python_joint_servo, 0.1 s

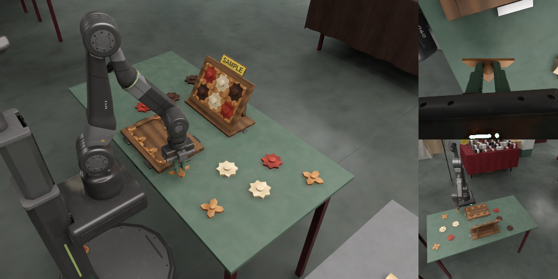R joints 18 21 123 0 37 -98, 308 -148 72, 0 0 -100, 99 -16 0, 16. Torso joints 433. Base. Camera -176 -945 1061, 46 58 -67, 79 -62 0
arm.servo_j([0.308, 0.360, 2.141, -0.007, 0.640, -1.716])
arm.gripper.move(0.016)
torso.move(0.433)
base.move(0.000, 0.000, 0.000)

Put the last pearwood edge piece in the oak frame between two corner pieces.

arm.servo_j([0.130, 0.301, 2.165, -0.006, 0.675, -1.574])
arm.gripper.move(0.000)
